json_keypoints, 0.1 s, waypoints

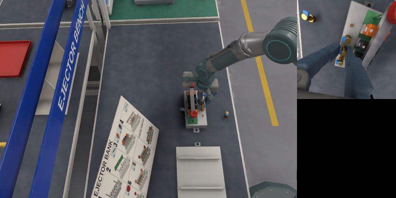R 578 -322 63, 2 0 -100, 99 16 2, 19. Base. Camera 623 458 1227, 15 -54 -83, -98 -18 -6
{"arm": {"points": [575.4, -321.9, 183.4, 558.2, -324.9, 63.0, 597.1, -318.4, 63.8]}, "base": [0.0, 0.0, 0.000]}

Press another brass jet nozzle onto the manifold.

{"arm": {"points": [575.0, -322.2, 185.4, 554.2, -325.5, 64.9, 601.1, -317.7, 65.9]}, "base": [-0.6, 0.5, 0.000]}
